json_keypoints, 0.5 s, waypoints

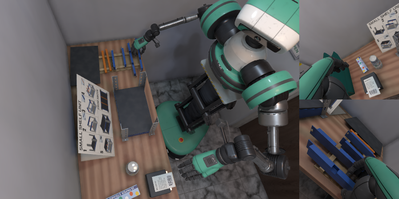R 304 -469 43, 0 0 -100, 100 -1 0, 27, tips 15 26 125, 21 68 125, 4 68 126, -12 68 122, -27 70 109. L 397 346 435, 0 0 -100, -100 0 0, 96, tips 15 12 123, 21 -106 124, 4 -106 125, -13 -107 122, -28 -104 102. Base. Camera 671 336 1228, -24 -34 -91, -93 36 10
{"right": {"points": [304.2, -468.3, 163.3, 280.9, -468.6, 43.3, 327.9, -469.2, 43.4], "thumb": [15.0, 26.0, 124.5], "index": [21.0, 67.9, 125.3], "middle": [4.2, 68.1, 125.6], "ring": [-12.3, 68.4, 121.7], "little": [-27.4, 70.5, 109.1]}, "left": {"points": [397.3, 346.4, 554.7, 339.2, 346.4, 434.7, 455.2, 346.4, 434.7], "thumb": [15.0, 12.0, 123.1], "index": [21.1, -105.7, 124.2], "middle": [4.0, -106.2, 125.3], "ring": [-12.6, -106.9, 121.5], "little": [-28.2, -104.4, 102.2]}, "base": [0.0, 0.0, 0.000]}

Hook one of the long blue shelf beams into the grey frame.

{"right": {"points": [304.3, -468.3, 163.7, 289.4, -468.7, 43.6, 319.6, -469.1, 43.7], "thumb": [15.1, 35.1, 124.6], "index": [21.0, 59.2, 125.4], "middle": [4.2, 57.7, 125.7], "ring": [-12.4, 59.7, 121.8], "little": [-27.5, 61.7, 109.2]}, "left": {"points": [397.4, 346.4, 554.6, 339.4, 346.4, 434.6, 455.4, 346.4, 434.6]}}
